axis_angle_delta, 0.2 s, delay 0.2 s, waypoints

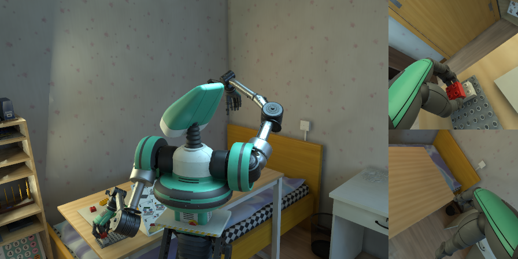R 529 -20 588, 0 0 -100, 100 0 0, 96, tips 15 -12 123, 21 106 124, 4 106 125, -13 107 122, -28 104 102. L -7 515 47, 0 1 -100, 86 -50 0, 26, tips 15 -26 124, 23 -67 125, 6 -68 125, -10 -43 56, -22 -42 51. Base. Camera -1116 -452 971, 89 35 -27, 36 -93 -4

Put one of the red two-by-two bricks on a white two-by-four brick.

right position: -0.1 0.0 0.0; rotation: 0.42 -0.84 -0.34 0.2
left position: 0.0 0.0 -0.7; rotation: 0.29 -0.41 0.87 0.3; gripper: 1.1; thumb: 0.2 -2.4 -0.8; index: -0.2 1.3 -0.4; middle: 0.0 1.2 -0.4; ring: 0.0 0.1 0.1; little: 0.1 0.1 0.1
base: 0.0 0.0 0.0
